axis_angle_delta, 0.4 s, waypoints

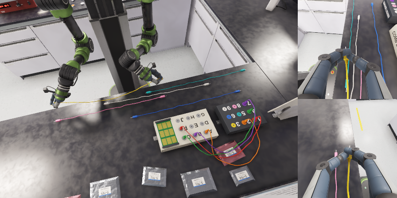R 377 -425 124, -7 -72 -69, -100 2 7, 0, tips 0 -5 144, 12 0 144, -12 16 148. L 377 217 126, -7 72 -69, 100 2 -7, 0, tips 0 6 144, 12 0 143, -12 -14 147. Base. Camera 975 49 920, -51 7 -86, 24 97 -6

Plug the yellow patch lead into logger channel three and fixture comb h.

right position: 0.5 0.3 3.2; rotation: 0.59 -0.45 -0.67 6.0; thumb: 0.0 1.1 -0.5; index: 0.0 -0.6 -0.3; middle: 0.0 -1.9 -0.7
left position: 0.4 -0.3 3.2; rotation: -0.60 -0.46 0.66 6.1; thumb: 0.0 -1.0 -0.4; index: 0.0 0.3 -0.1; middle: 0.0 1.8 -0.8
base: 0.0 0.0 0.0
